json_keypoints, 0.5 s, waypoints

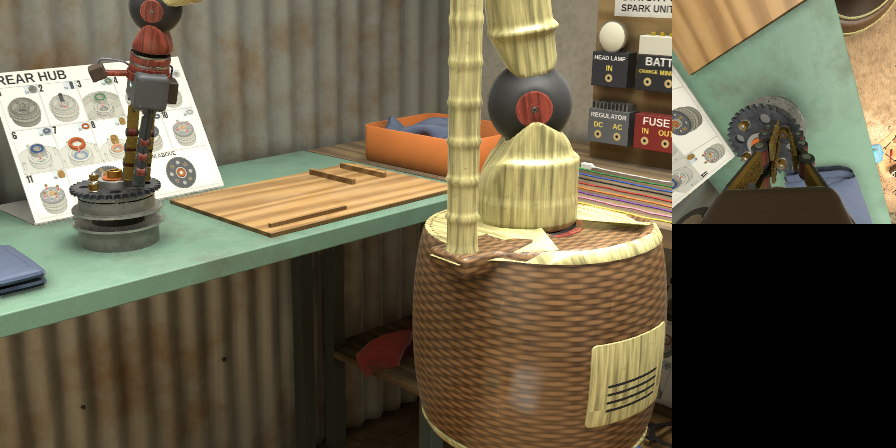R 460 472 966, 21 9 -97, -95 26 -18, 14. Base. Camera -975 1071 1306, 79 -55 -27, -57 -82 -1
{"arm": {"points": [434.7, 461.2, 1083.2, 476.2, 467.4, 969.5, 444.0, 476.3, 963.3]}, "base": [0.0, 0.0, 0.000]}

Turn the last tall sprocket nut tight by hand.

{"arm": {"points": [434.9, 461.6, 1083.2, 480.6, 463.3, 970.1, 440.7, 480.3, 962.8]}, "base": [0.1, 0.0, 0.000]}
